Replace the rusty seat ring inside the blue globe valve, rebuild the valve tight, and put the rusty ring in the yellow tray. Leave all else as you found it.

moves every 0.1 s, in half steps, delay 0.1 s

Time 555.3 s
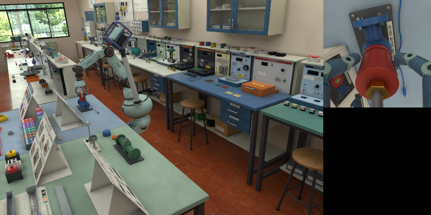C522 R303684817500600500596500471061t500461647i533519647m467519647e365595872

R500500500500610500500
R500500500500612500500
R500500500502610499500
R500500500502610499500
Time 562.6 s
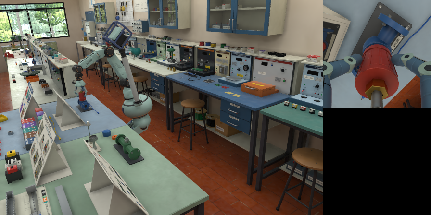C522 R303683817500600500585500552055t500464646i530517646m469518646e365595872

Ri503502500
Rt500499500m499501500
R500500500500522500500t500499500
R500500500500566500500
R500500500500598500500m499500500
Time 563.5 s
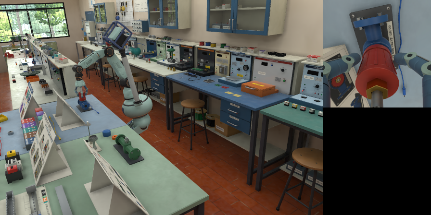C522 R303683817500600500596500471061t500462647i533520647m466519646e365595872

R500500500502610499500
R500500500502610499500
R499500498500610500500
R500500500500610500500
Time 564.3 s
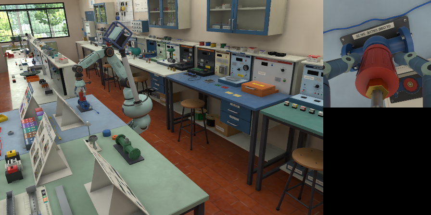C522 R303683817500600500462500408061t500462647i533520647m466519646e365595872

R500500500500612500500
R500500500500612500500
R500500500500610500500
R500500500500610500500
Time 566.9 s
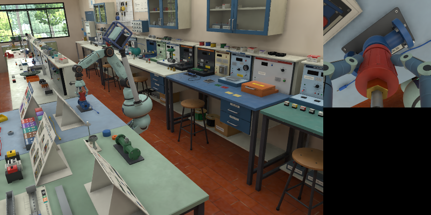C522 R303683817500600500556500583049t500467646i528516646m472516646e365595872

R500500500500436500500i474485487m526485487
R500500500500402500500t500520492i476485488m525485488
R500498500498388501500i477486489m524486489
R500498500498390501500t500519493
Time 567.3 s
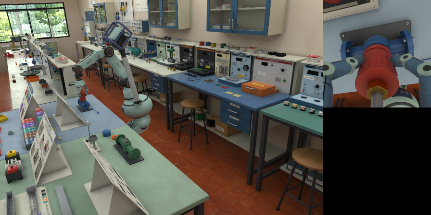C522 R303683817500600500507500600048t500468646i527516646m472516646e364595872

R500500500500390500500i478486489m523486489
R500500500500390500500
R500498500500388500500
R500498500498388501500
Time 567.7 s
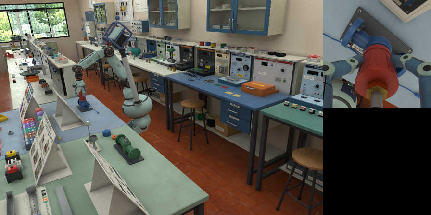C522 R303683817500600500431500573048t500468646i527516646m472516646e364595872

R500500500498388501500
R500500500500390500500
R500498500500390500500
R500498500500390500500
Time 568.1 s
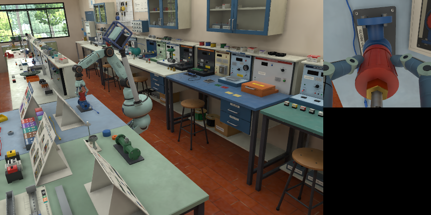C522 R303683817500600500400500497048t500468646i527516646m472516646e364595872

R500500500500388500500
R500500500500388500500
R500498500499388498500
R500498500499388498500
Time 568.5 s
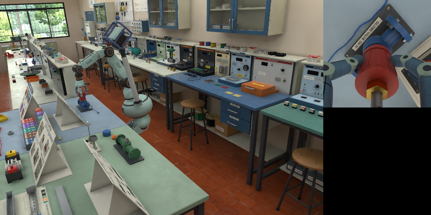C522 R304683817500600501436500424048t500468646i527516646m472516646e365595872

R500498500500388500500
R500498500498390501500
R500496500500390500500
R500496500500390500500
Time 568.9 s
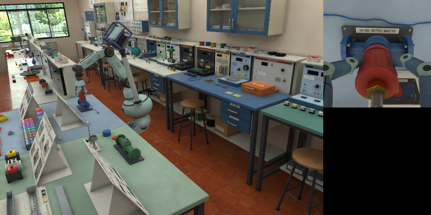C522 R304683817500600500513500401048t500468646i527516646m472516646e365595872

R500496500500388500500
R500494500500388500500
R500494500500390500500i478485490
R500494500500388500500
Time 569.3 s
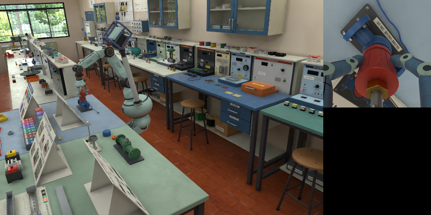C522 R304683817499600500583501444048t500468646i528516646m472516646e365595872

R500494500500388500500
R500492500500390500500
R500492500500390500500
R500494500500410500500t500518493m522486490
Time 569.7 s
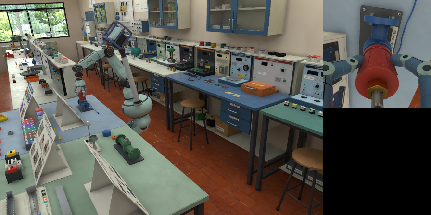C522 R303682817499600500597501524048t500468646i528515646m472517646e365595872

R500498500500454500500i478486489
Rm521486490
hold
hold
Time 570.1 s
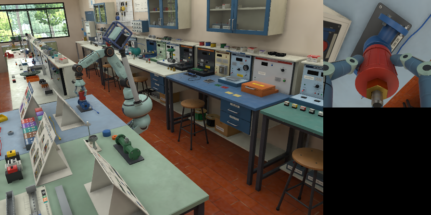C522 R303682817500600500585500553048t500468646i528515646m472516646e365595873

R500480500500514500500
R500462500500526500500t500519493i477486489m522485489
R500452500500532500500
R500448500500532500500
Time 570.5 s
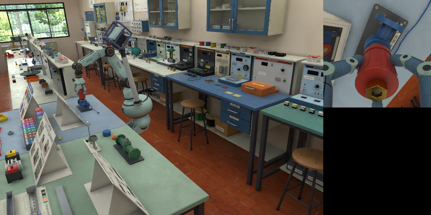C522 R303677817499600500591501541048t500468646i528515646m472516646e366594873

R500448500500532500500
R500450500500534500500
R500450500499534498500
R500450500499534498500
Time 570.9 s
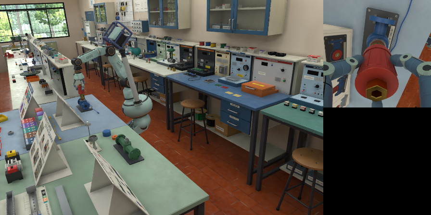C522 R303665817499600500599501517048t500468646i528515646m472516646e368593875

R500450500502534499500
R499450502502532499500
R484454525500524500500
R467460553500514500500
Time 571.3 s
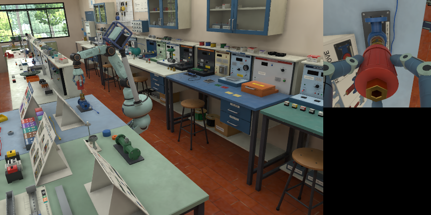C522 R303655818500600500600500492048t500468646i528515646m472516646e368593875

R452476575500512500500
R445490586500512500500
R442498592500512500500
R442498592500512500500
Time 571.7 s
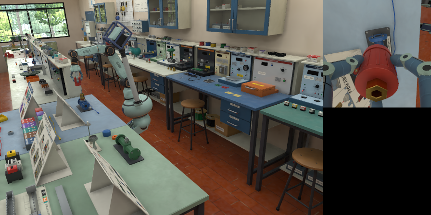C522 R292651834500600499599500483048t500468646i528515646m472516646e367593878

R442500592502514501500
R442504592502514501500
R446526585502512499500
R455550572500512500500
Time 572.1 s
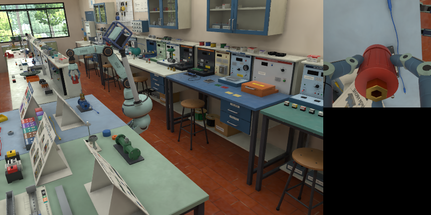C522 R280652854500600499596500473048t500468646i528515646m472516646e363594882

R467576553501514502500
R478596535502514501500
R489604522502512501500
R494606514501512502500
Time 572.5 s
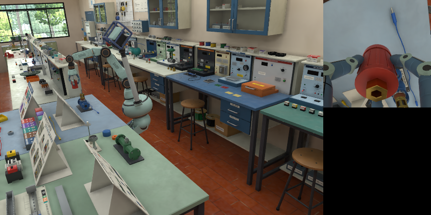C522 R273669865500600500593500464048t500468646i528515646m472516646e357597883

R496606509501512502500
R497604505500512500500
R499598502500512500500
R501586502501510502500
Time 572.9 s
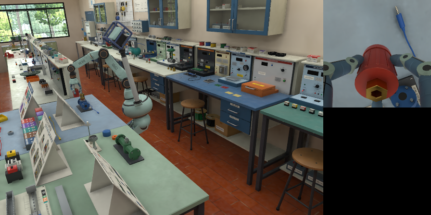C522 R272693866500600500589500455048t500468646i528515646m472516646e352600883

R502560501
R502534499500502500500m521484489
R502514499
hold
